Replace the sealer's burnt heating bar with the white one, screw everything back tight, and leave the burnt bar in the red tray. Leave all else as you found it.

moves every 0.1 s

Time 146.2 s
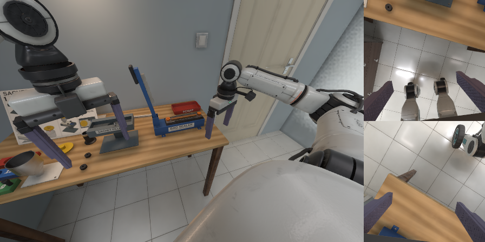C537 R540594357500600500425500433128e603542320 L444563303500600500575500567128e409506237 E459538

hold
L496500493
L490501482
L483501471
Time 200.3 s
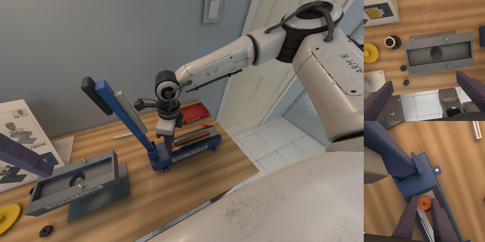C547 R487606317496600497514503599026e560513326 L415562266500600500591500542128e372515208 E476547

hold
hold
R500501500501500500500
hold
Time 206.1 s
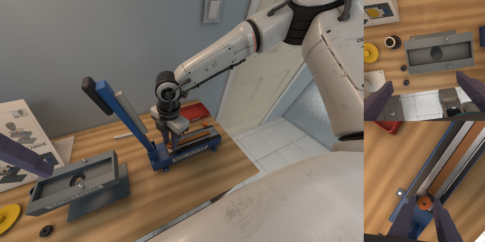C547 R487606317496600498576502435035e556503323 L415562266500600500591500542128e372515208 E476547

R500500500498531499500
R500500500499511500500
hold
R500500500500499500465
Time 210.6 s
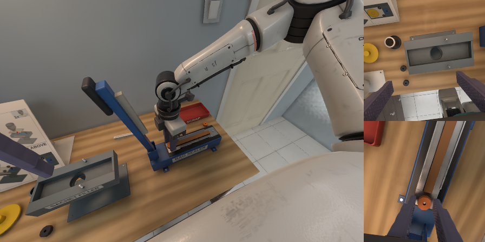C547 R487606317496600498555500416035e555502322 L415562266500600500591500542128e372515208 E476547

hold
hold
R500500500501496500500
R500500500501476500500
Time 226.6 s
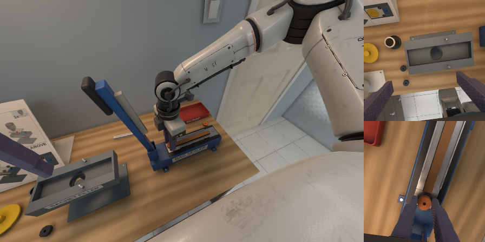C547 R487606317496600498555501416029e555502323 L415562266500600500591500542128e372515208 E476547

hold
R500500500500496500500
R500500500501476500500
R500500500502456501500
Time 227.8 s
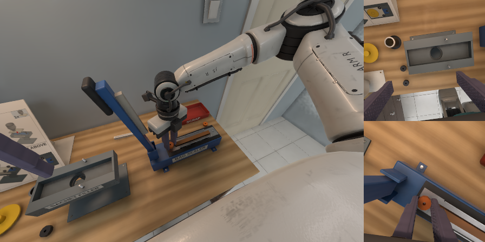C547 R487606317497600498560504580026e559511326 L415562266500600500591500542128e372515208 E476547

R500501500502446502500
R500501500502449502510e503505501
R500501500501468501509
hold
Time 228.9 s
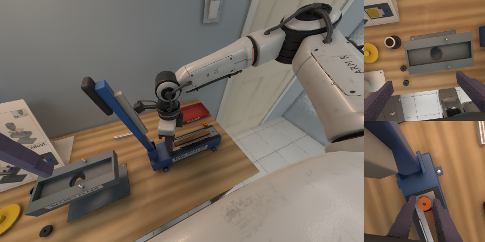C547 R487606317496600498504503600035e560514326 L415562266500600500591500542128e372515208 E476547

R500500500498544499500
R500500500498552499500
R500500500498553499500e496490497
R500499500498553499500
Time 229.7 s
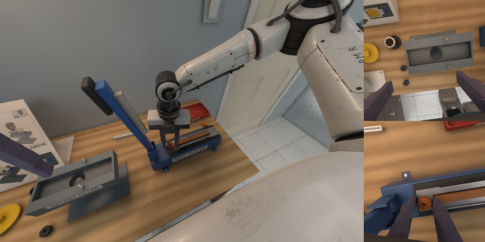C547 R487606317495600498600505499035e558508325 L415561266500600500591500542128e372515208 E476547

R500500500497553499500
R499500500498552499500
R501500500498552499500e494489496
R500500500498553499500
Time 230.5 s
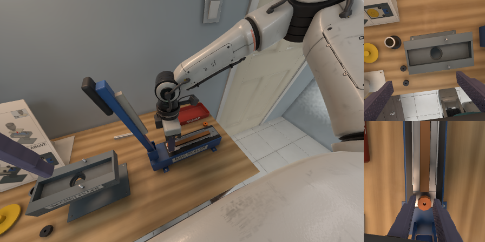C547 R487606317496600498528499404035e555502322 L415562266500600500591500542128e372515208 E476547

R500500500500500500465
hold
hold
hold
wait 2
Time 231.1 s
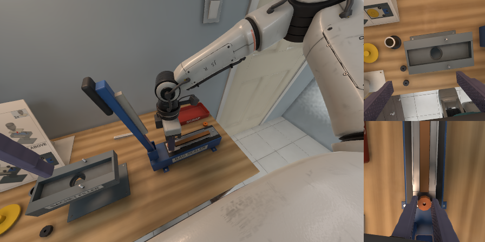C547 R487606317496600498528499404027e555502322 L415562266500600500591500542128e372515208 E476547

hold
hold
R500500500500496500500
R500500500501478500500
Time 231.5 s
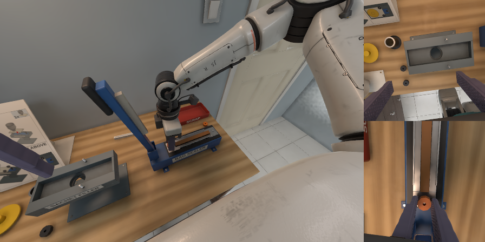C547 R487606317496600498535499406027e555502322 L415562266500600500591500542128e372515208 E476547

R500500500502458501500
R500500500503449502500
R500500500503447502500e504506502
R500500500503447502500
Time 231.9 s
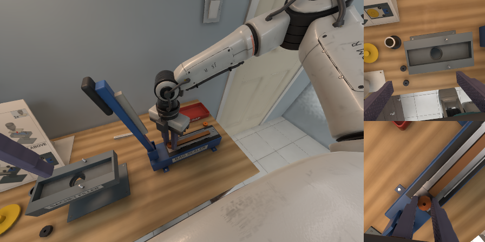C547 R487606317497600497590502457027e556505324 L415562266500600500591500542128e372514208 E476547

R500500500503448502500
R500500500503448502500
R500500500502447503500
R500500500502447503500e506507502
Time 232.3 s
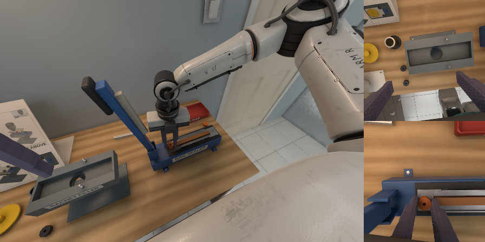C547 R487606317497600498594503535027e558509325 L415562266500600500591500542128e372515208 E476547

R500500500502448503500
R500501500502448502500
R500501500501447502500
R500501500501447502500e503505501
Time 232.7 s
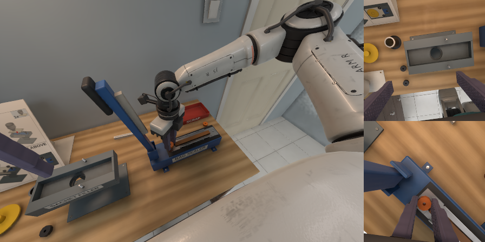C547 R487606317496600498540504592027e559513326 L415562266500600500591500542128e372515208 E476547

R500501500502451501510
R500501500502470501508
hold
R500501500500499500500
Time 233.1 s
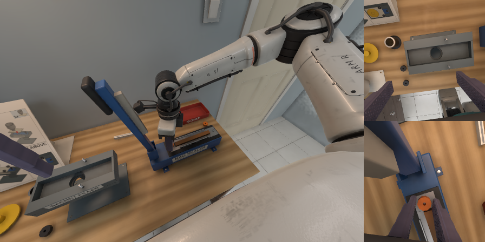C547 R487606317496600498504502600035e560513326 L415561266500600500591500542128e372514208 E476547

hold
hold
R500499500500504500500
R500499500499522500500
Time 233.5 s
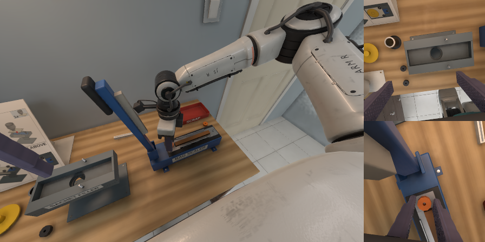C547 R487606317496600498511503599035e560513326 L415561266500600500591500542128e372514208 E476547

R500500500498542499500
R500500500498551499500
R500500501498552499500e497492498
R500500500498552499500
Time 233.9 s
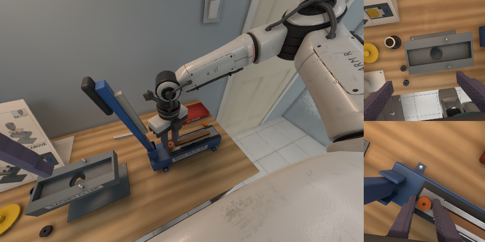C547 R487606317496600498577505564035e559511326 L415562266500600500591500542128e372515208 E476547

R500500500498553499500
R500500500498553499500
R500500500498552499500e496491497
R500500500498552499500
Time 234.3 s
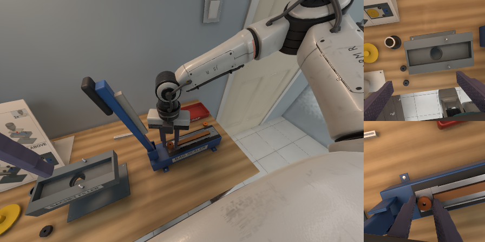C547 R487606317496600498600504499035e558508325 L415562266500600500591500542128e372515208 E476547

R500500500498553499500
R500500500497553499500
R500500500497552499500e494490496
R500500500498552499500
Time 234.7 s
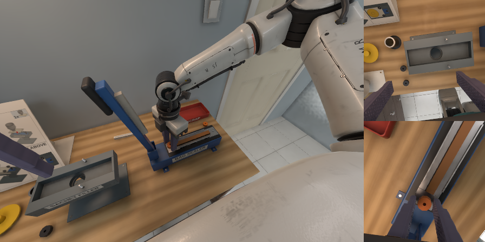C547 R487606317496600498561501421035e556504323 L415562266500600500591500542128e372515208 E476547

R500500500498549498500
R500500500498530499500
R500499500500510500500
hold
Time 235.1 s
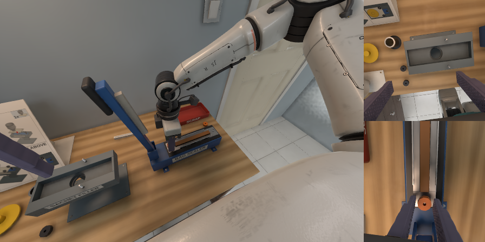C547 R487606317496600498528499404035e555502322 L415562266500600500591500542128e372515208 E476547

R500500500500500500465
hold
hold
hold
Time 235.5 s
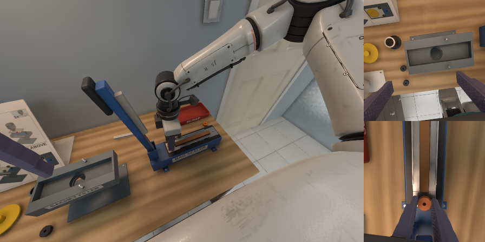C547 R487606317496600498528499404026e555502322 L415562266500600500591500542128e372515208 E476547

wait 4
R500498500
R500497500500496500500
R500496500501477500500
R500496500502458501500
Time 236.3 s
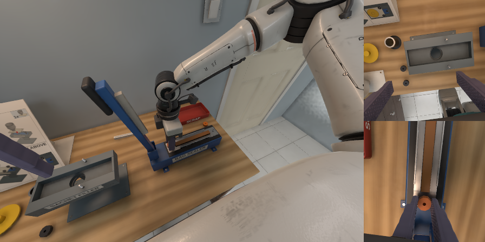C547 R487606317496600498542500409026e555502322 L415562266500600500591500542128e372515207 E476547

R500496500502450501500
R500496500503448502500e505506502
R500496500503447502500e506505502
R500496500503447502500e506506502
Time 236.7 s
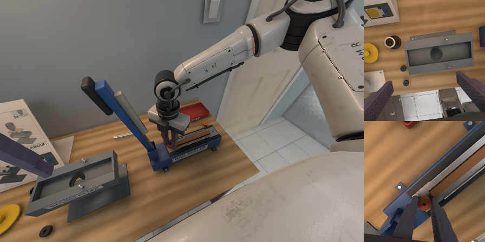C547 R487606317497600498594502466026e557506324 L415562266500600500591500542128e372514207 E476547

R500497500502447502500e506506502
R500497500502447502500
R500497500502448503500
R500497500502448503500
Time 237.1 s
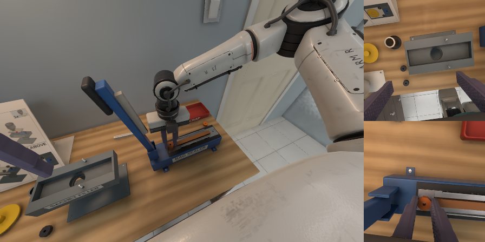C547 R487606317497600498590504544026e558510325 L415561266500600500591500542128e372514208 E476547

R500497500502447502500
R500497500502447502500e505504501
R500497500502448502500
R500500500502451501500
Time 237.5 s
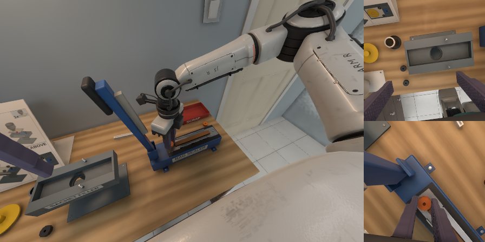C547 R486605317496600498531503595026e560513326 L415561266500600500591500542128e372515208 E476547

R501501500501470500500
R501501500500490500500
hold
hold
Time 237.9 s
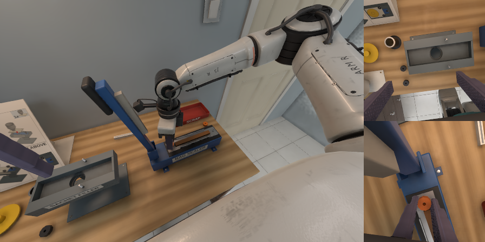C547 R487605317496600498504502600026e560514327 L415561266500600500591500542128e372515208 E476547

R500500500
hold
R500497500
R500492501
R503490506
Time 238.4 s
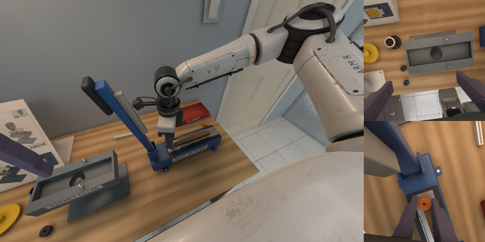C547 R487603318496600498504502600026e561513326 L415561266500600500591500542128e372515208 E476547

R508492513
R512495522500505500500
R516498530500513500500e517499498
R519499536500525500500e517498497
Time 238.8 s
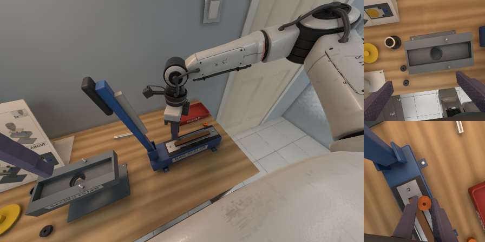C547 R493601329496600498519503598026e567513326 L415562266500600500591500542128e372515208 E476547

R521500539501537499500e515499497
R522502540501544499500e513500497
R522504540501546500500e511502498
R518512534501542500500e507505500
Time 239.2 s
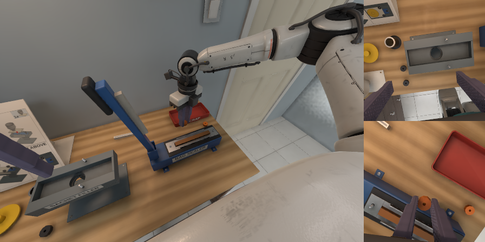C547 R502602346496600501575502566026e573514325 L415562266500600500591500542128e372515208 E476547

R512527523501535500500e499510503
R507536512501524500500e496513504
R502536504e495514504
R500531500500502500500
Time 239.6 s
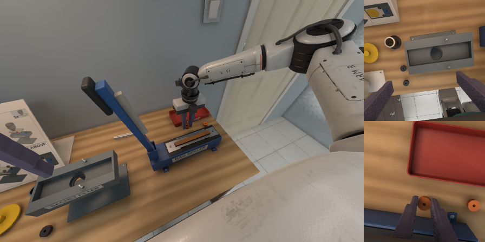C547 R504617351497600502591502542026e572519326 L415562266500600500591500542128e372515208 E476547

R500524499
R500517500
R500512500
R500508500500500500514
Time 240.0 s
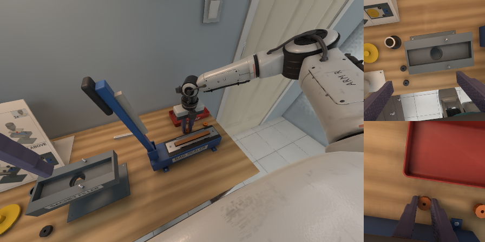C547 R504625351497600502591502541026e570523327 L415562266500600500591500542128e372515208 E476547

hold
hold
hold
hold
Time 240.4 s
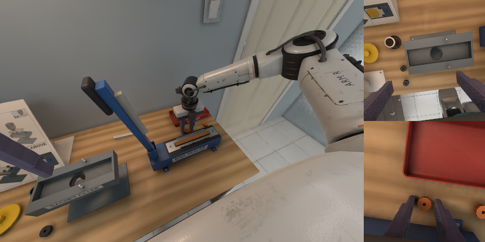C547 R504625351497600502591502541040e570524327 L415562266500600500591500542128e372515208 E476547

hold
hold
hold
R500487500500499500522
R500475500500497500500
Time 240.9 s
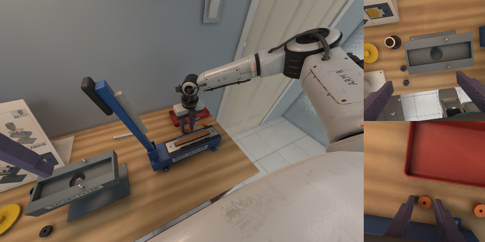C547 R504621351497600502591502542040e571523327 L415562266500600500591500542128e372515208 E476547

R500468500501484500500
R500467499500470499500
R500466499500464498500
R500466498500463498500e503486496
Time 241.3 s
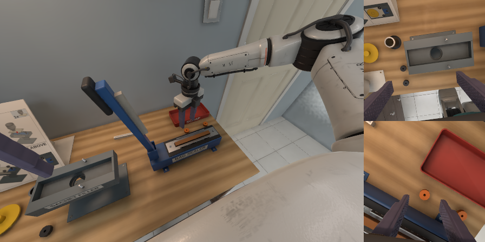C547 R504608351497600502569501572062e574517325 L415562266500600500591500542128e372515208 E476547

R502470490500463498500e505485495
R503475482500463498500
R504484475500463499500
R505492469499464499500
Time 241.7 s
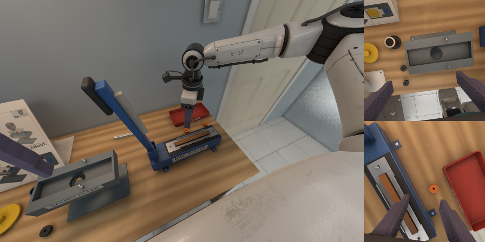C547 R506597341498600501512499599062e577513323 L415562266500600500591500542128e372515208 E476547

R505497467499464498500
R504499469500466499500
R504501473499471499500
R504501479499478499500e504497498
